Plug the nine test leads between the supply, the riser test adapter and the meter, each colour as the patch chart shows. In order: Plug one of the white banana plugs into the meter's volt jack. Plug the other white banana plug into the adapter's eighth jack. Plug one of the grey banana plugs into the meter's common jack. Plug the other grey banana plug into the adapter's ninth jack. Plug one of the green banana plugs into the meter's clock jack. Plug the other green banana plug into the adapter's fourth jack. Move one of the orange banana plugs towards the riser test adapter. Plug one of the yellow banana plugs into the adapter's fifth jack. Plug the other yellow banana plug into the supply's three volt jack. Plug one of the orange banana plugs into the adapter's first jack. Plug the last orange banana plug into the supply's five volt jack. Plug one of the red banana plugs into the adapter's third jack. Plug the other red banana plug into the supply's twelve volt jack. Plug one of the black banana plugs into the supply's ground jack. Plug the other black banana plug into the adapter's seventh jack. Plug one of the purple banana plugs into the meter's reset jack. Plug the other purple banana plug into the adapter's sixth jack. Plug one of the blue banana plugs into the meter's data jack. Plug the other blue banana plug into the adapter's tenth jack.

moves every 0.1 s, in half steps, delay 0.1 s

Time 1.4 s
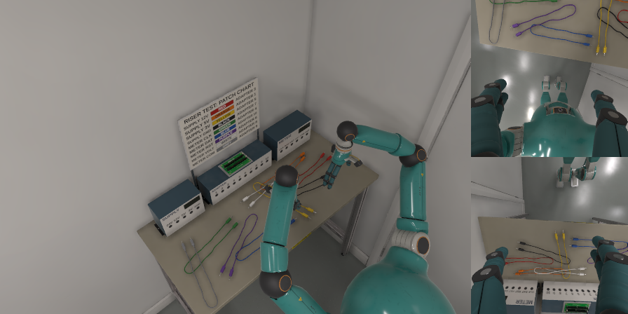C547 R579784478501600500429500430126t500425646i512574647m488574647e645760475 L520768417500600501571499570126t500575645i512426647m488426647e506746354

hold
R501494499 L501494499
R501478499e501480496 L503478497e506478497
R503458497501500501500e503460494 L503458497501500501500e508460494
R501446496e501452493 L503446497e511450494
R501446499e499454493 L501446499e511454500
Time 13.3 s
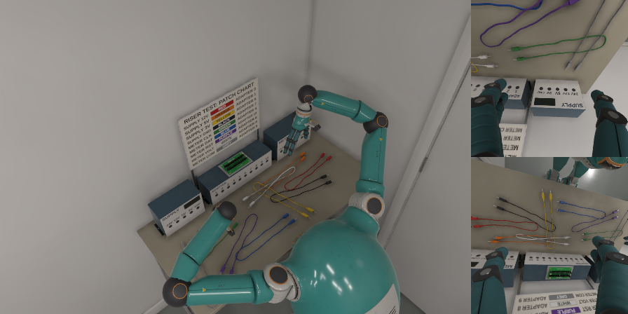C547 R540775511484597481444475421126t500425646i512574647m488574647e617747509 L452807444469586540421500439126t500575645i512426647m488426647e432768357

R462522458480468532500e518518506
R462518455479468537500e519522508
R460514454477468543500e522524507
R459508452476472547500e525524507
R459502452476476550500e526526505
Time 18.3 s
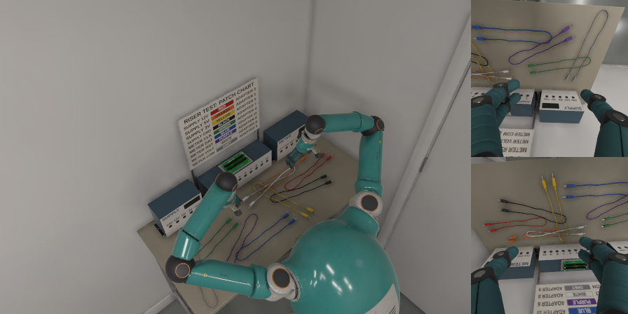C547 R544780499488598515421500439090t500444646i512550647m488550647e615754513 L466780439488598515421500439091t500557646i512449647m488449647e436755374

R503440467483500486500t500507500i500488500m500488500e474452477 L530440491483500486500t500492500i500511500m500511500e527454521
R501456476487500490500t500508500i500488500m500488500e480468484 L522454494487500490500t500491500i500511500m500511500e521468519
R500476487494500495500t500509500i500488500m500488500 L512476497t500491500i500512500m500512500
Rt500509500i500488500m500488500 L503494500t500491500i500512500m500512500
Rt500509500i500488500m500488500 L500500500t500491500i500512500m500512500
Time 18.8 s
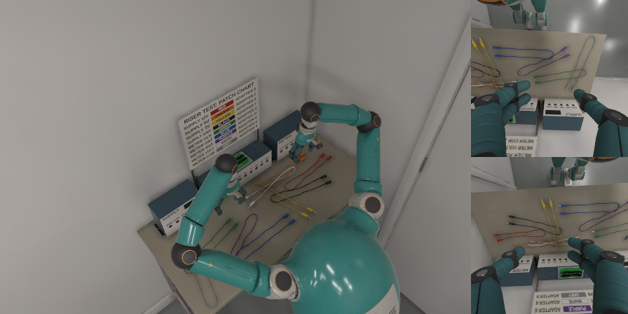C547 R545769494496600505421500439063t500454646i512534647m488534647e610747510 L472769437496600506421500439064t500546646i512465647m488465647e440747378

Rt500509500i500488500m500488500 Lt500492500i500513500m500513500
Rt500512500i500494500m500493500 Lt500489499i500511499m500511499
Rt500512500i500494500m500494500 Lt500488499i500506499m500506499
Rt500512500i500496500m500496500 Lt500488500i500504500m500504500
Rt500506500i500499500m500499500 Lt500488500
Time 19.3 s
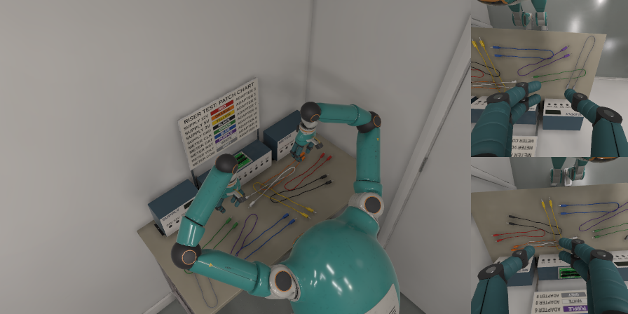C547 R545769494496600506421500439032t500472646i512521647m488521647e610747510 L472769437496600506421500439032t500529645i512480646m488480646e440747378

Rt500508498i500492498m500493498 Lt500495499i500506499m500506499
Rt500502500i500499500m500499500 Lt500499500i500501500m500501500
Rt500504499i500498499m500498499 Lt500496499i500502499m500502499 B505501500
Rt500510497i500494498m500494498 Lt500489497i500506498m500506498 B516505500
Rt500503500i500501500m500501500 L495502503498500499500t500497500i500498500m500498500 B526508501
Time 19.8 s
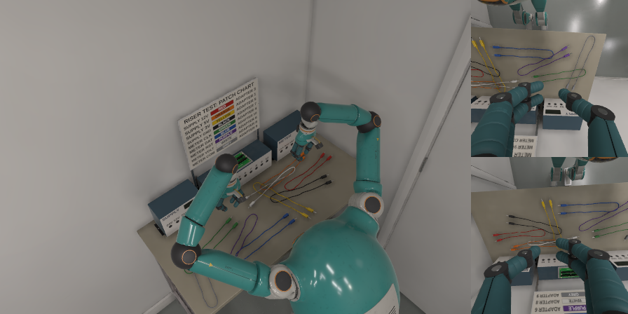C547 R544769494495600506421500439019t500480644i512516646m488516645e608747512 L471769438495600506421500439018t500519644i512484646m488484646e438747379

R491502505498500499500t500503500i500498500m500498500 L489504507t500501501 B528508501
Rt500497502i500504502m500504502 B518506500
Ri500503501m500503501 Li500498501m500498501
R513496490
hold
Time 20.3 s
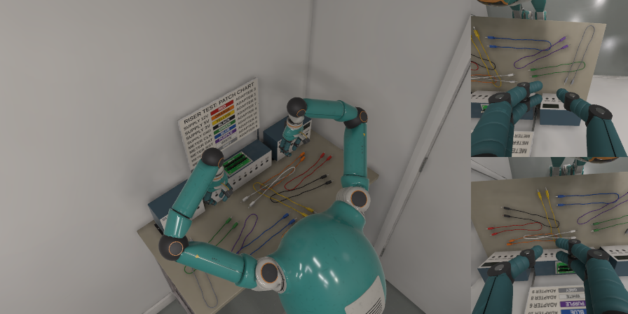C547 R536769499496600505421500439020t500481645i512518647m488518647e601747516 L463769443496600505421500439022t500520645i512481647m488481647e431747384

hold
hold
hold
hold
hold
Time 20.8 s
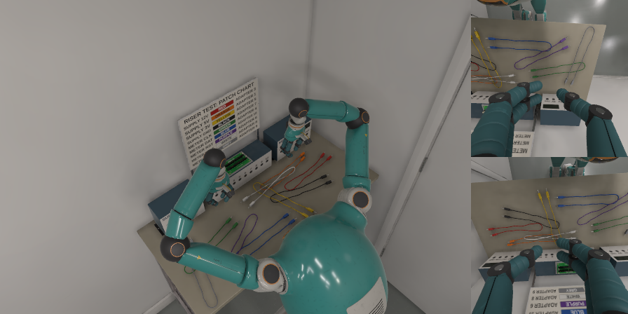C547 R536770500496600505421500439021t500480646i512519647m488519647e601747516 L463769443496600505421500439022t500520645i512481647m488481647e431747384

hold
R496504502500498500500
R486520502500484500500
R472538501500468500500
R460556502498456499500
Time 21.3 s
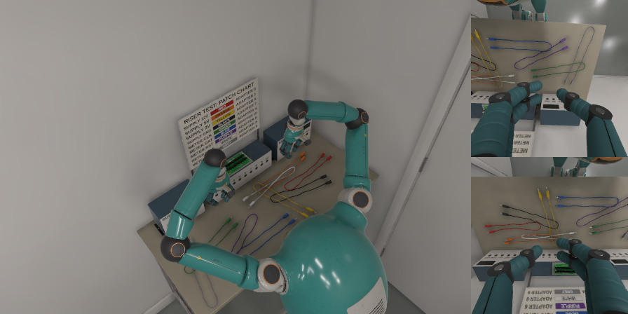C547 R534772500495600505427500432021t500480646i512519647m488519647e600748517 L463769443496600505421500439022t500520645i512481647m488481647e431747384

R452566503498446499500
R449572503501442498500
R448572502501442498500e464530517
R448574502500440500500
R448574502500440500500
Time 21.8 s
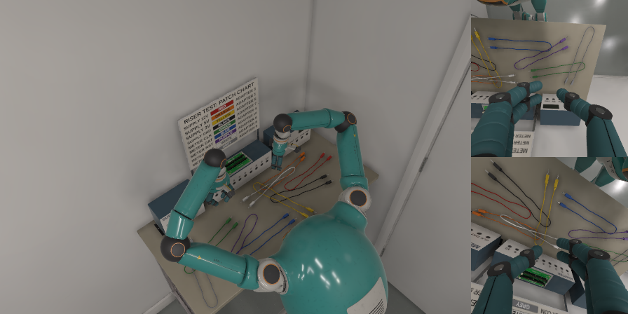C547 R520791500495600502470500405021t500480646i512519647m488519647e591756522 L463769443496600505421500439022t500520645i512481647m488481647e431748384

R446572504500442500500
R446572504501440498500
R448574502501440498500e453538509
R448574502500440500500
R449572503500440500500
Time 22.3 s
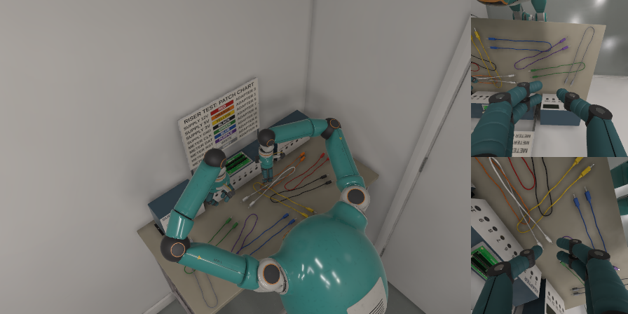C547 R504813501497600498532500405021t500480646i512519647m488519647e575769526 L463769443496600505421500439022t500520645i512481647m488481647e431747384

R449576503501442498500
R450578502503444500500
R456584501502450501500e463544499
R469586501502466501500e473542499
R483582502502482501500e486542502
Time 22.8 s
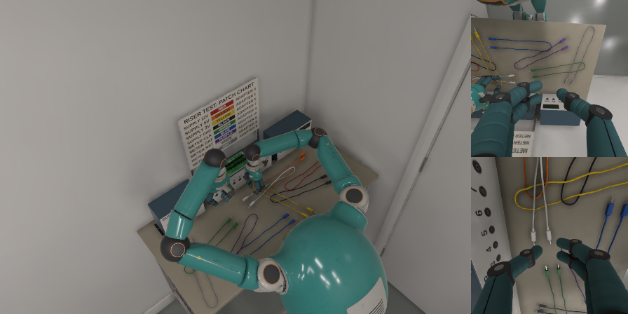C547 R493836501499600498572499430021t500480646i512519647m488519647e564782526 L463770443496600505421500439022t500520645i512481647m488481647e431748384

R493566502502492501500
R500554500
R500528500
hold
hold
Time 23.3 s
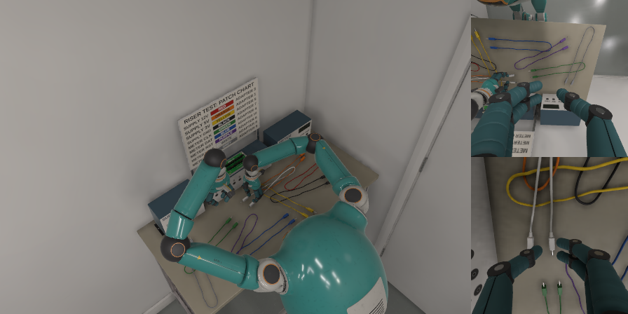C547 R492848502499600498574500433021t500480646i512519647m488519647e563788526 L463769443496600505421500439022t500520645i512481647m488481647e431747384

R501512496
R501524493499498502500
R501532493
R502534494
R501530496
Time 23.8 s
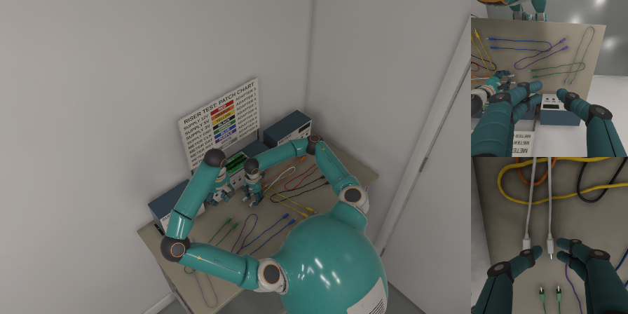C547 R492854500498600498575500433021t500480646i512519647m488519647e563792527 L463769443496600505421500439022t500520645i512481647m488481647e431747384

R500524497
R500518500
R500514500
hold
hold
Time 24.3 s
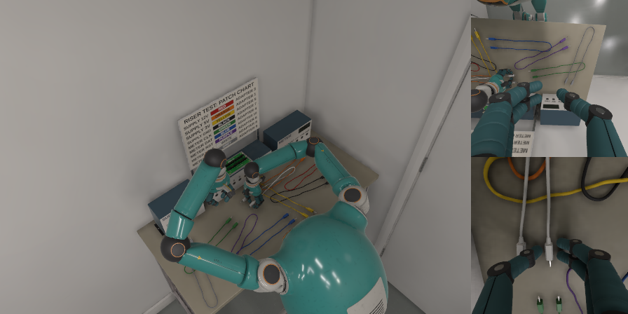C547 R492858500498600498575500433021t500480646i512519646m488519647e563794527 L463769443496600505421500439022t500520645i512481647m488481647e431747384

hold
Rt500505500i500496501m500495500
hold
Rt500505500m500495500
Rt500505500i500495500m500495500
Rt500505500i500495500m500495500
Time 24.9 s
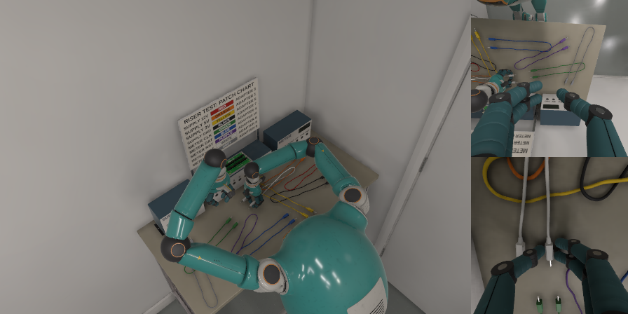C547 R492857500498600498575500433012t500486646i512516646m488513647e563794527 L463769443496600505421500439022t500520645i512481647m488481647e431747384

Rt500505500i500495500m500495500
Rt500501499i500500501m500499499
Rt500511495i500493497m500491496
Rt500521489i500485493m500483492
Rt500527484i500479490m500478489
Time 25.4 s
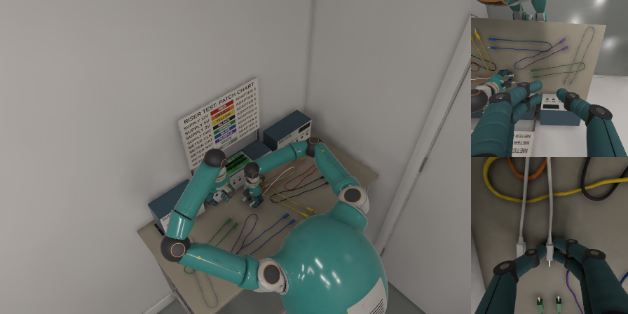C547 R492858500498600498575500433007t500488645i512513646m488512647e563794527 L463769443496600505421500439022t500520645i512481647m488481647e431747384

Ri500480491
hold
Rt500525486
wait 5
R502488501500502500500
R502454501500504500500
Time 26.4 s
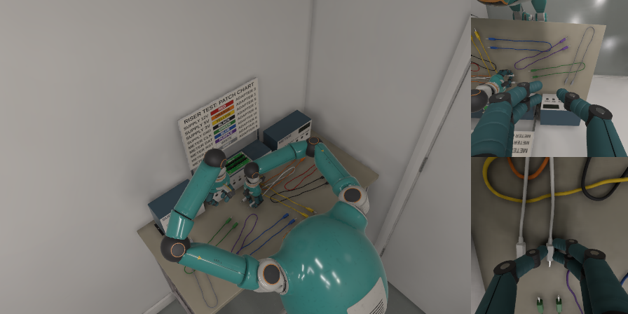C547 R492857500498600498574500433005t500489644i512513646m488511646e563794527 L463769443496600505421500439022t500520645i512481647m488481647e431748384

R505416504499512502500e512450501
R513392505498524503500t500520490i500484493m500482492e523438503
R524384509496540505500t500517491i500486494m500484493e533438503
R533384513493556505500e548440504
R538388517494568508500t500520490i500484493m500482492e554442502
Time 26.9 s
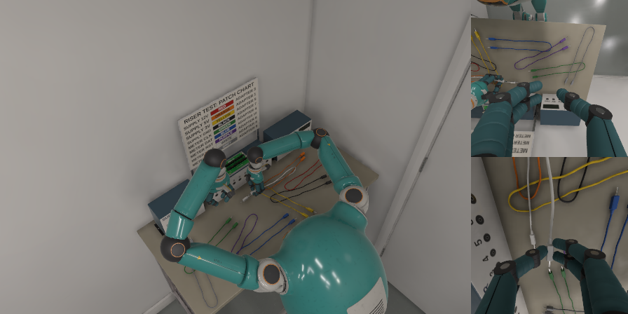C547 R497829502494600497551500414006t500489644i512513646m488511646e571779527 L463769443496600505421500439022t500520645i512481647m488481647e431747384

R540394516495572509500t500523488i500482492m500480491e557444499
R539396515497572510500t500525486i500480491m500478490
R539398515498572509500
R539396515498574509500
R539398515500574510500
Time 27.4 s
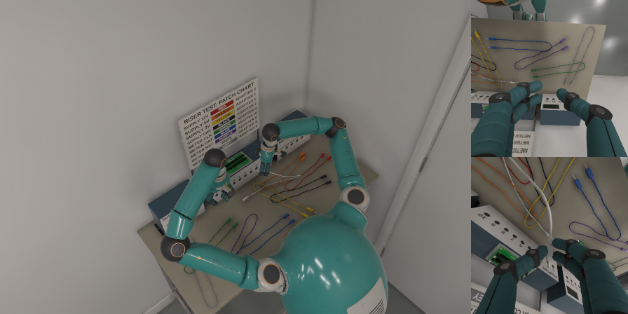C547 R507800507483599503484500401005t500489644i512513646m488511646e585764526 L463769443496600505421500439022t500520645i512481647m488481647e431748384

R536392513503570512500e531442476
R528384509506564515500e525438471
R518380504511552519500e512440469
R504378498517534524500e502446468
R493378492522518527500e496448466
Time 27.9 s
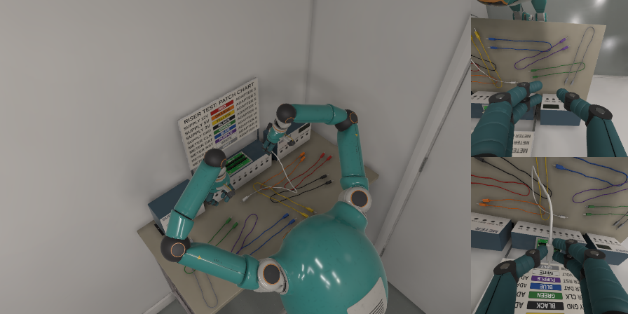C547 R513771509474595520438500422005t500489644i512513646m488511646e591751520 L463769443496600505421500439022t500520645i512481647m488481647e431747384

R484378488526508528500t500520490i500484493m500483492e493452467
R480380487528502529500t500517492i500486494m500485493e490454467
R478380486528500532500t500518491i500485494m500484493e492456465
R478380486528500532500i500486494e492460465
R477382487528500529500i500485494e489464466
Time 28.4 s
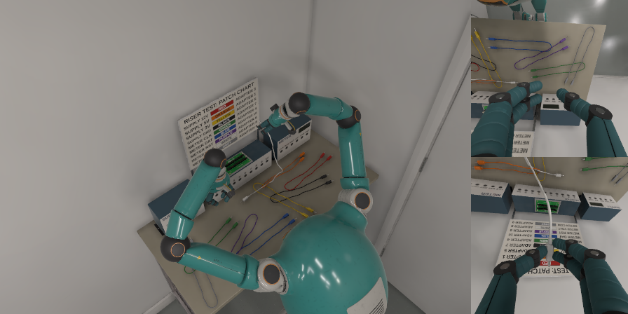C547 R507734506449574545434500425006t500489645i512513646m488511646e588736509 L463769443496600505421500439022t500520645i512481647m488481647e431748384

R477380487528500532500t500521489i500483492m500482491e488462463
R477382487528500532500t500524487i500481491m500480490e490466464
R477382487527500531500t500525486i500480491m500479489e488468463
R477382487528500529500e483470464
R477382487528500529500e469478468
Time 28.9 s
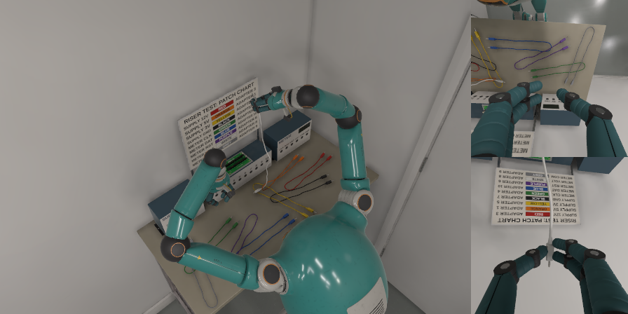C547 R501703503434546559434500425005t500489645i512513646m488511646e585728500 L463769443496600505421500439022t500520645i512481647m488481647e431747384

R476382486526500528500e458482467
R475388490523500526500e453484463
R476390489520500523500e448486459
R480406490517500521500e447488461
R483426492513500515500e462490465
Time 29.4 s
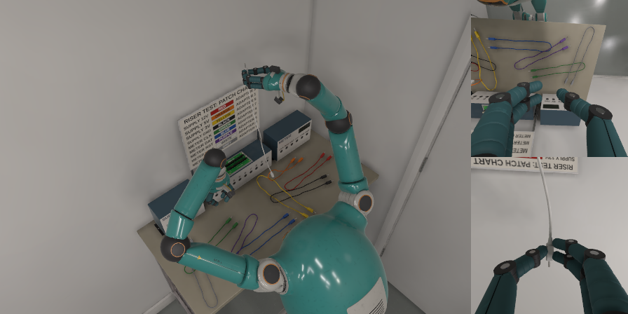C547 R494669500426515565434500425005t500489645i512512646m488511646e571722487 L463769443496600505421500439022t500520645i512481647m488481647e431747384

R488454499510500510500e476494476
R496478499e489498491
hold
hold
hold
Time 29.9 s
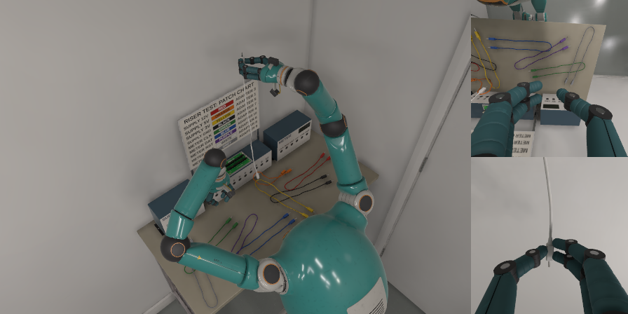C547 R493662500425509566434500425005t500489645i512512646m488511646e568721484 L463769443496600505421500439022t500520645i512481647m488481647e431747384

hold
hold
hold
hold
hold
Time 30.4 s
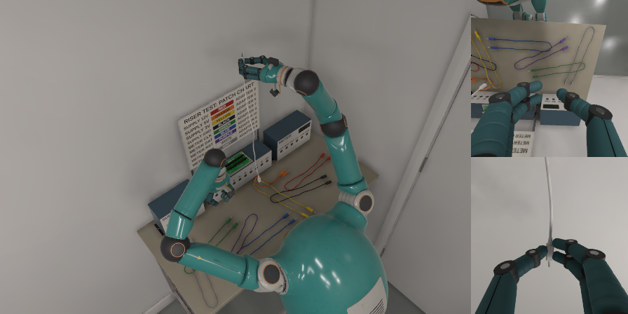C547 R493662500425509566434500425005t500489645i512512646m488511646e568721484 L463769443496600505421500439022t500520645i512481647m488481647e431747384

hold
hold
hold
hold
hold
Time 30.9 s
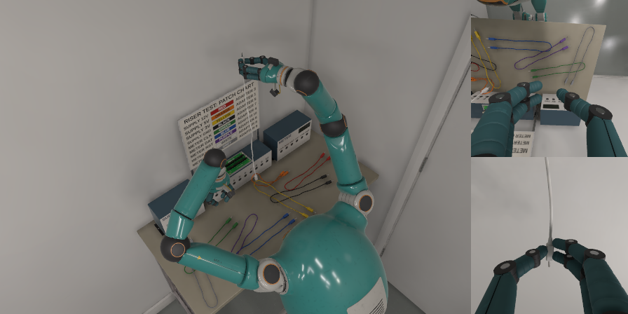C547 R493663500425509566434500425005t500489645i512512646m488511646e568721484 L463769443496600505421500439022t500520645i512481647m488481647e431747384

hold
hold
hold
hold
hold
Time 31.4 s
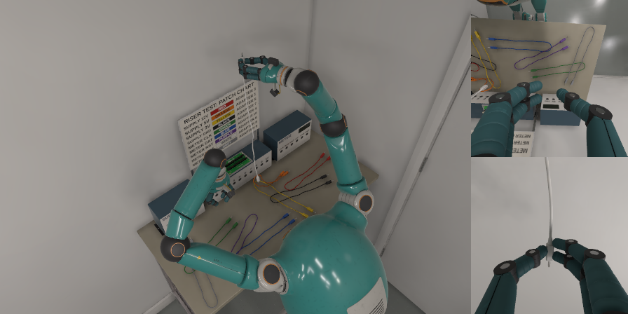C547 R493663500425509566434500425005t500489645i512512646m488511646e568721484 L463769443496600505421500439022t500520645i512481647m488481647e431747384

hold
hold
hold
hold
hold
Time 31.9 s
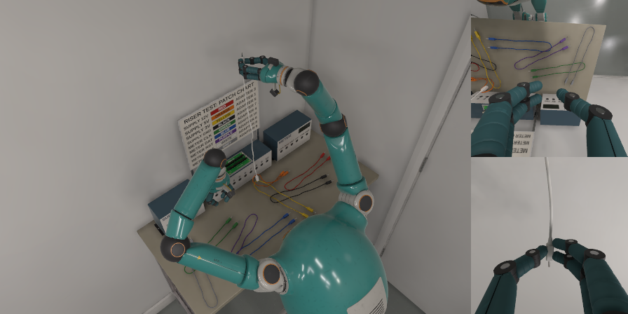C547 R493662500425509566434500425005t500489645i512512646m488511646e568721484 L463769443496600505421500439022t500520645i512481647m488481647e431747384

R512500484
R526500467
R531498461
R529500459
R528502461t500522488i500481491m500480490
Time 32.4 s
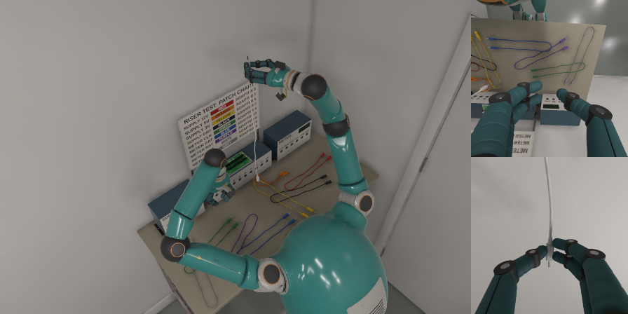C547 R498662493425508566434500425005t500489645i512512646m488511646e570720483 L463769443496600505421500439022t500520645i512481647m488481647e431747384

R530500462t500517492i500486494m500485493
R530500462e499496489
R529500459e489498489
R528502461e486498486
R526500464e486498486
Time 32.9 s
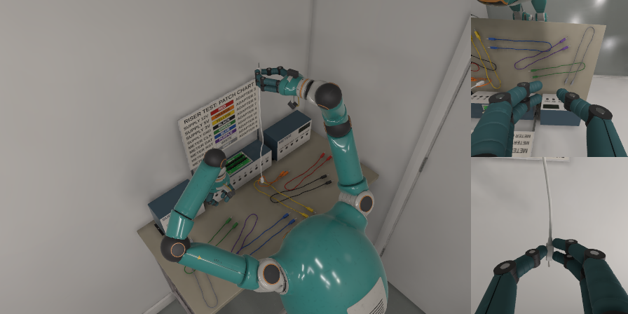C547 R507663481425508566434500425006t500489645i512513646m488511646e570719480 L463769443496600505421500439022t500520645i512481647m488481647e431747384

R516500480e489498489
hold
hold
hold
hold
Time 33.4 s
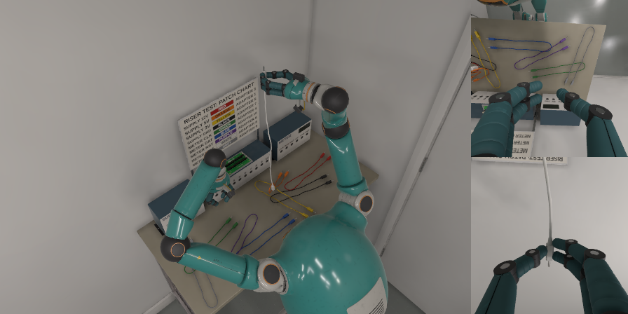C547 R509663478425509566434500425006t500489645i512513646m488511646e569718479 L463769443496600505421500439022t500520645i512481647m488481647e431747384

hold
hold
hold
hold
hold
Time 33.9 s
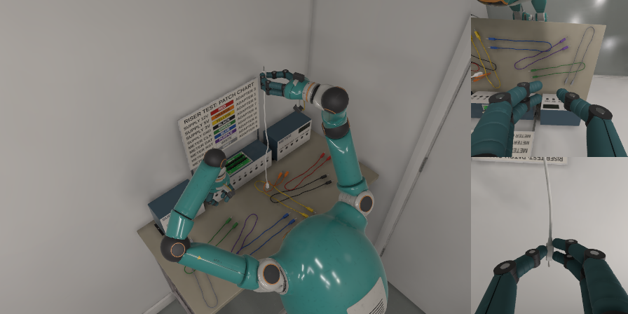C547 R509663478425509566434500425006t500489645i512513646m488511646e569718479 L463769443496600505421500439022t500520645i512481647m488481647e431747384

hold
hold
hold
hold
hold
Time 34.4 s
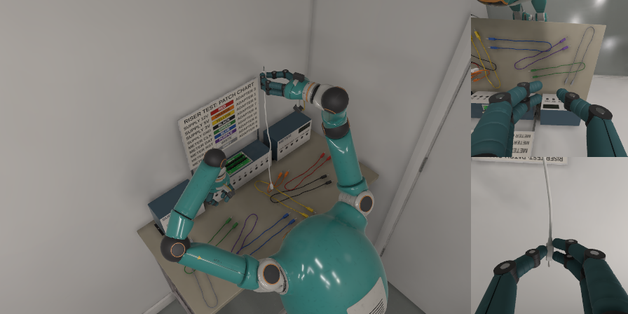C547 R509663478425509566434500425006t500489645i512513646m488511646e569718479 L463769443496600505421500439022t500520645i512481647m488481647e431747384

hold
hold
hold
hold
hold
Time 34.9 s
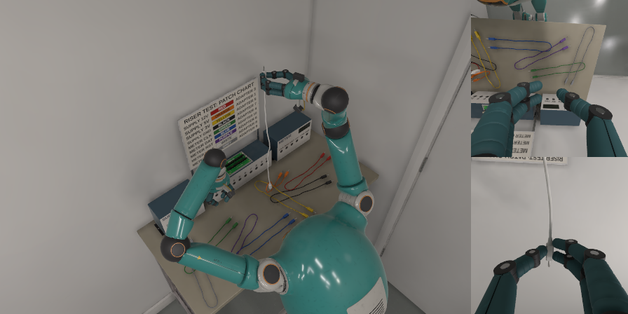C547 R509663478425509566434500425006t500489645i512513646m488511646e569718479 L463769443496600505421500439022t500520645i512481647m488481647e431747384

hold
hold
hold
hold
hold
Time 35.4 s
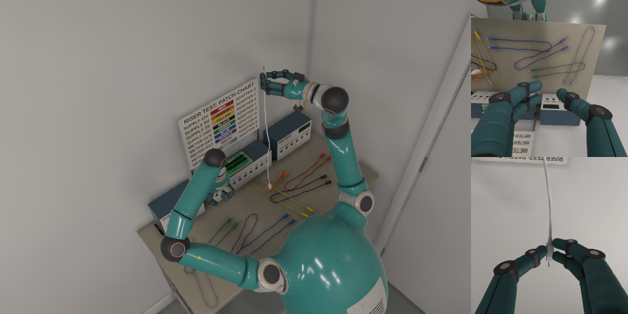C547 R509663478425509566434500425006t500489645i512513646m488511646e569718479 L463769443496600505421500439022t500520645i512481647m488481647e431747384

hold
hold
hold
hold
R500548500
R502592501
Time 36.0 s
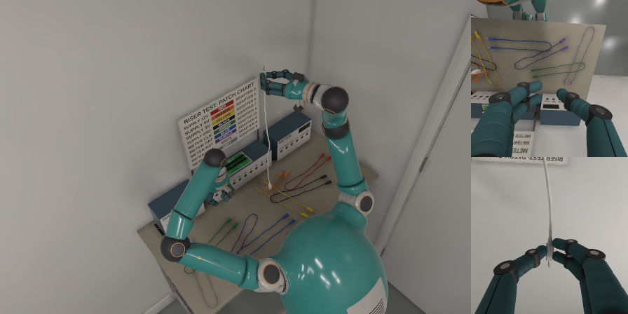C547 R509664478425508566434500425006t500489645i512513646m488511646e568720482 L463769443496600505421500439022t500520645i512481647m488481647e431747384

R506586515t500519491i500484493m500484492
R512552520t500521489i500482492m500482491e514524544
R511508511t500524487i500480491m500480490e517502514
R506472505t500525486i500480490m500479489
R503458502t500523488i500481491m500481491
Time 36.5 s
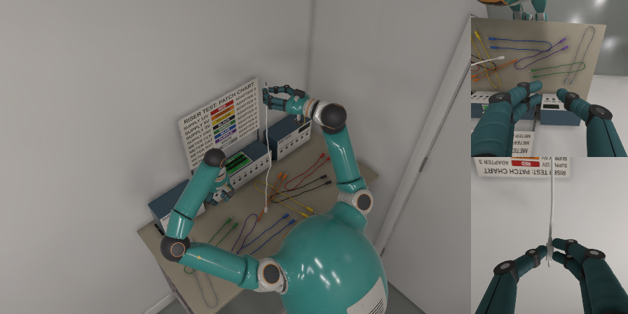C547 R511678481425508566434500425006t500489645i512512646m488511646e570726493 L463769443496600505421500439022t500520645i512481647m488481647e431748384

R502458504t500517492i500486494m500485493
R502456504
R503456502
R505456504
R505454504e497484465
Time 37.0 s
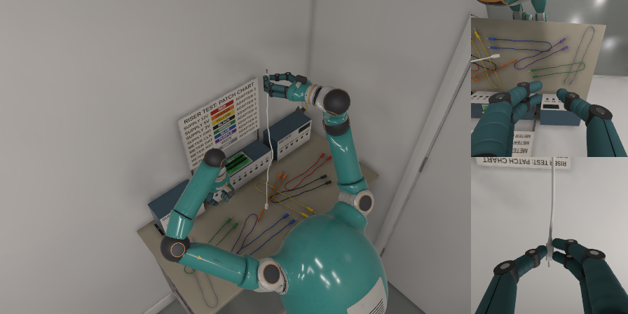C547 R512665482425509566434500425006t500488645i512512646m488511646e571720483 L463769443496600505421500439022t500520645i512481647m488481647e431747384

R503454502e472490458
R503454502e444498448
R504472511t500520490i500484493m500483492e453502463
R508492519500502500500t500522488i500482491m500481491e481506495
R511500519t500519490i500484493m500484492e498504509
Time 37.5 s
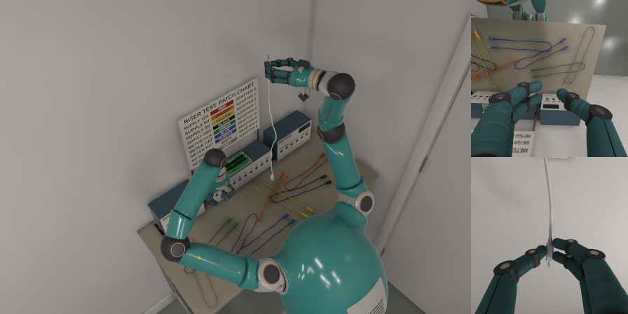C547 R513655484425509566434500425006t500489645i512512646m488511646e563718474 L462770443496600505421500439022t500520645i512481647m488481647e431747384

R508500509t500517492i500486494m500485494
hold
hold
hold
hold
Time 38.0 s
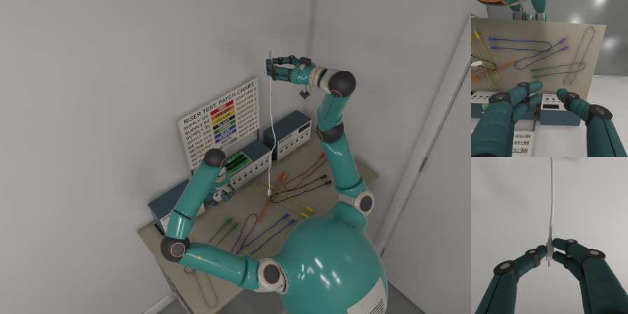C547 R514655485426509566434500425006t500488645i512512646m488511646e563719475 L463769443496600505421500439022t500520645i512481647m488481647e431747384

hold
hold
hold
hold
hold
